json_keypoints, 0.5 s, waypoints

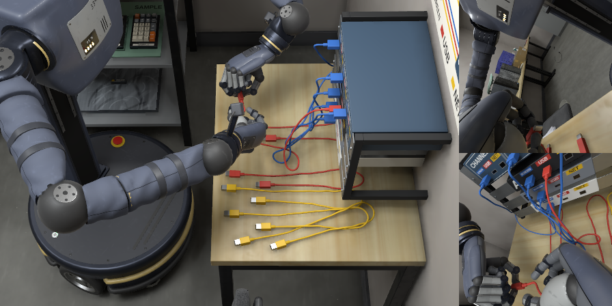R 476 20 138, -60 72 -35, 79 45 -42, 13, tips 15 27 125, 16 66 126, 6 44 74, -10 40 66, -22 39 59. L 444 69 107, 12 -52 -84, 78 58 -25, 0, tips 17 -35 107, 19 -55 108, 6 -45 62, -10 -43 56, -22 -42 51. Camera 886 -827 1394, -26 49 -84, 90 43 -3
{"right": {"points": [547.4, -66.4, 180.2, 463.0, 12.9, 144.8, 488.8, 27.5, 131.0], "thumb": [14.9, 27.3, 124.6], "index": [15.6, 66.2, 125.7], "middle": [6.4, 43.7, 74.1], "ring": [-9.9, 40.2, 66.2], "little": [-21.5, 39.0, 59.3]}, "left": {"points": [429.4, 131.7, 208.0, 451.8, 74.7, 104.4, 436.3, 63.1, 109.3], "thumb": [17.0, -35.1, 106.5], "index": [18.6, -54.7, 108.4], "middle": [6.4, -45.3, 62.5], "ring": [-10.0, -43.2, 55.7], "little": [-22.1, -42.0, 50.6]}}

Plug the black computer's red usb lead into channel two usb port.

{"right": {"points": [547.3, -66.5, 180.0, 463.1, 12.8, 144.5, 488.6, 27.2, 130.8], "thumb": [15.0, 27.3, 124.7], "index": [15.8, 65.8, 125.8], "middle": [6.3, 44.0, 74.6], "ring": [-10.0, 40.3, 65.9], "little": [-21.0, 39.1, 59.5]}, "left": {"points": [434.1, 125.8, 213.0, 451.0, 65.4, 110.2, 434.3, 55.2, 115.5], "thumb": [19.1, -49.0, 98.6], "index": [21.7, -41.9, 100.1], "middle": [6.4, -44.5, 63.2], "ring": [-10.1, -43.4, 55.6], "little": [-21.7, -42.0, 50.5]}}
